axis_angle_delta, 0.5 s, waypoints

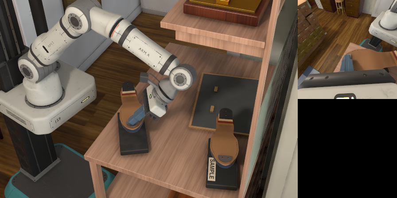R 575 -37 169, -52 -49 -70, -69 72 1, 0. Camera 1233 -748 1073, -49 59 -65, 79 62 -3

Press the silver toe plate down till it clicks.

position: 0.1 0.1 -1.5; rotation: 0.97 0.24 -0.04 0.7; gripper: 0.0
